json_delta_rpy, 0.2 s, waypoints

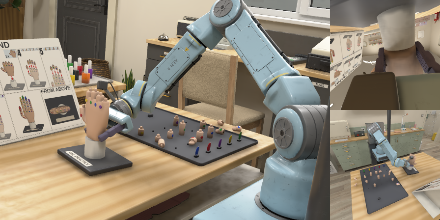R 579 141 77, 14 91 -39, -99 16 1, 55. Base. Camera -269 901 466, 60 -75 -27, -76 -64 10

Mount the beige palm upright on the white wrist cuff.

{"arm": {"position": {"x": 1.9, "y": 0.0, "z": -0.3}, "rotation": {"roll": -1.3, "pitch": -0.9, "yaw": -0.2}, "grip": 0.65}, "base": {"forward": 0.0, "left": 0.2, "turn_left": 0.0}}
